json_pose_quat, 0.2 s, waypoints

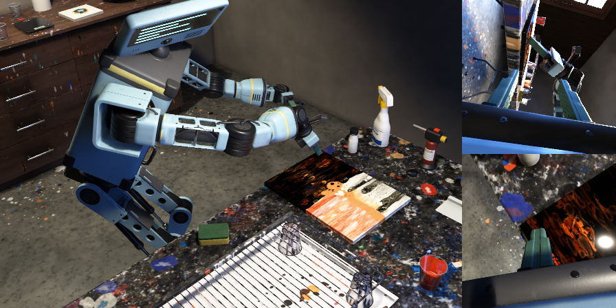R 663 86 772, 47 19 -86, 39 -92 1, 0. L 583 294 801, 28 -96 -1, 0 -1 100, 60. Camera 497 -1456 1830, -9 82 -57, 100 7 -5
{"right": {"position": [0.663, 0.086, 0.772], "rotation": [0.049, -0.945, -0.194, -0.260], "gripper": 0.000}, "left": {"position": [0.583, 0.294, 0.801], "rotation": [0.697, 0.703, 0.101, 0.099], "gripper": 0.060}}

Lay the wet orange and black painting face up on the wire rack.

{"right": {"position": [0.624, 0.136, 0.767], "rotation": [0.050, -0.947, -0.193, -0.251], "gripper": 0.001}, "left": {"rotation": [0.696, 0.704, 0.099, 0.099]}}
